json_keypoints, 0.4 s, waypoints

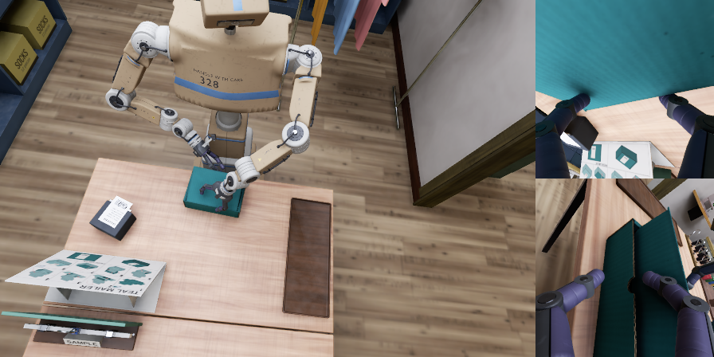R 281 -5 84, 51 74 -45, 73 -9 68, 42, tips 0 -31 146, 0 28 146. L 440 -28 94, 5 -45 -89, 59 73 -34, 78, tips 0 47 146, 0 -47 147. Base. Camera 887 84 1303, -43 9 -90, -6 99 13
{"right": {"points": [220.7, -93.1, 137.8, 258.7, -2.1, 62.7, 304.2, -7.5, 104.9], "thumb": [0.0, -31.1, 145.8], "index": [0.0, 27.7, 146.2]}, "left": {"points": [433.3, 26.1, 201.0, 468.7, 7.8, 77.7, 411.1, -64.0, 110.6], "thumb": [0.0, 46.9, 146.3], "index": [0.0, -47.4, 146.6]}, "base": [0.0, 0.0, 0.000]}

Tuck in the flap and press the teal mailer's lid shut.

{"right": {"points": [221.8, -92.5, 128.8, 256.5, -1.3, 51.0, 307.2, -7.3, 96.7], "index": [0.0, 33.6, 147.3]}, "left": {"points": [427.9, 24.1, 198.7, 466.1, 9.2, 75.7, 406.0, -62.7, 104.9], "thumb": [0.0, 46.5, 145.7], "index": [0.0, -48.5, 146.6]}, "base": [0.0, 0.1, 0.000]}
